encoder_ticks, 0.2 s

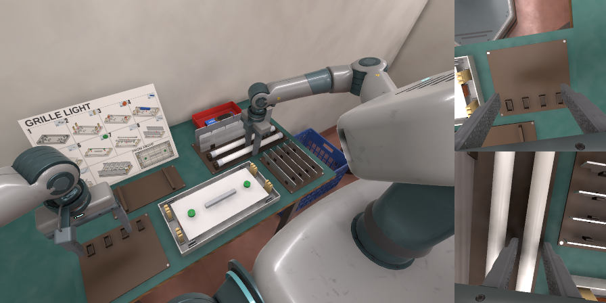R joints 90 43 -105 107 -94 76 -27, 575 -230 24, 0 0 -100, -100 -4 0, 40. L joints 127 70 -124 139 99 -82 -114, 395 344 166, 0 0 -100, -3 100 0, 100. Torso joints 612. Base. Camera 54 221 734, 57 -37 -73, -51 -86 3
3074,2541,857,3270,976,2915,1735,40,3496,2843,641,3626,3180,1113,753,100,612,0,0,2048

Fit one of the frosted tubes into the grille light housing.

3072,2539,850,3266,971,2906,1734,40,3494,2843,640,3627,3176,1116,754,100,614,0,0,2048
